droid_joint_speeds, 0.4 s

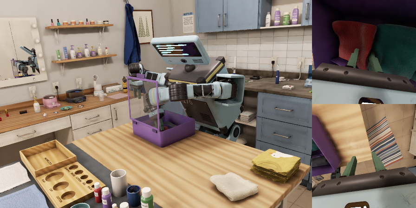R joints 144 89 -88 137 -69 108 -128, 307 -375 189, -1 0 -100, 0 -100 0, 45. L joints 128 -8 -105 97 96 -101 102, 379 -25 47, 11 45 -88, 1 -89 -46, 32. Torso joints 368. Base. Camera 1238 1123 619, -57 -78 -27, -79 60 -7

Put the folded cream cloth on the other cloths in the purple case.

[0.00, -0.01, 0.00, 0.00, 0.01, 0.00, 0.01, 0.59, 0.13, 0.02, 0.13, 0.03, 0.10, 0.03, 0.01, 0.71, -0.001, 0.000, 0.000, 0.000]
